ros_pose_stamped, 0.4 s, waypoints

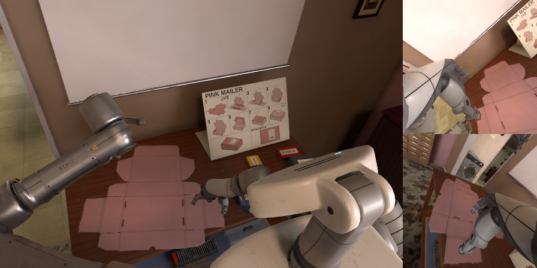R 443 -20 869, 8 11 -99, 60 79 14, 61, tips 10 -3 134, 16 102 136, 6 47 81, -10 43 72. L 603 223 1106, 0 -1 -100, -99 13 0, 63, tips 10 3 134, 16 -106 136, 6 -47 81, -11 -43 72. Base. Camera -63 258 1745, 67 -30 -68, -36 -93 6
right_pose: {position: {x: 0.4428, y: -0.0201, z: 0.8687}, orientation: {x: 0.318, y: 0.946, z: 0.065, w: 0.019}}
right_gripper: {position: 0.0614}
right_thumb: {thumb_x: 0.0098, thumb_y: -0.0029, thumb_z: 0.1342}
right_index: {index_x: 0.0162, index_y: 0.1022, index_z: 0.1360}
right_middle: {middle_x: 0.0064, middle_y: 0.0472, middle_z: 0.0807}
right_ring: {ring_x: -0.0104, ring_y: 0.0431, ring_z: 0.0715}
left_pose: {position: {x: 0.6033, y: 0.2234, z: 1.1055}, orientation: {x: 0.658, y: -0.753, z: 0.004, w: 0.001}}
left_gripper: {position: 0.0631}
left_thumb: {thumb_x: 0.0098, thumb_y: 0.0028, thumb_z: 0.1342}
left_index: {index_x: 0.0165, index_y: -0.1059, index_z: 0.1357}
left_middle: {middle_x: 0.0064, middle_y: -0.0471, middle_z: 0.0807}
left_ring: {ring_x: -0.0111, ring_y: -0.0431, ring_z: 0.0719}
base: {forward: 0.0000, left: 0.0000, turn_left: 0.000}

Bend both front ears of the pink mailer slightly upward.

right_pose: {position: {x: 0.4310, y: -0.0030, z: 0.7880}, orientation: {x: 0.318, y: 0.946, z: 0.065, w: 0.020}}
right_gripper: {position: 0.0391}
right_thumb: {thumb_x: 0.0129, thumb_y: 0.0128, thumb_z: 0.1282}
right_index: {index_x: 0.0162, index_y: 0.0861, index_z: 0.1270}
right_middle: {middle_x: 0.0063, middle_y: 0.0467, middle_z: 0.0810}
right_ring: {ring_x: -0.0104, ring_y: 0.0431, ring_z: 0.0714}
left_pose: {position: {x: 0.5868, y: 0.2480, z: 1.0474}, orientation: {x: 0.537, y: -0.843, z: 0.024, w: 0.000}}
left_gripper: {position: 0.0407}
left_thumb: {thumb_x: 0.0129, thumb_y: -0.0129, thumb_z: 0.1277}
left_index: {index_x: 0.0160, index_y: -0.0896, index_z: 0.1302}
left_middle: {middle_x: 0.0063, middle_y: -0.0466, middle_z: 0.0810}
left_ring: {ring_x: -0.0111, ring_y: -0.0432, ring_z: 0.0726}
base: {forward: 0.0001, left: 0.0001, turn_left: 0.000}
